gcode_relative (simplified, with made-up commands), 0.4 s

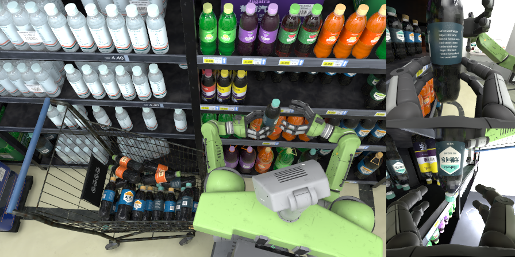R 508 17 1206, 23 97 4, -97 23 6, 93, tips 18 -53 147, 18 56 147, -18 55 147, -18 -56 146. L 502 91 1094, 27 -95 13, -96 -26 5, 54, tips 19 25 145, 18 -44 146, -18 -45 146, -18 28 146. Base. Camera -257 151 2432, 44 17 -88, 27 -96 -5

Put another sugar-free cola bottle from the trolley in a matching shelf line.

T1 G91 G1 X11.0 Y40.7 Z0.6 A3.0 B0.1 C0.1 S64.4
T1 M100 (thumb) 0.0 2.5 0.0
T1 M100 (index) 0.0 -14.8 0.0
T1 M100 (middle) 0.0 -14.6 0.0
T1 M100 (ring) 0.0 14.5 0.0
T2 G91 G1 X0.1 Y0.3 Z-0.1 A0.0 B0.0 C0.0 S38.9
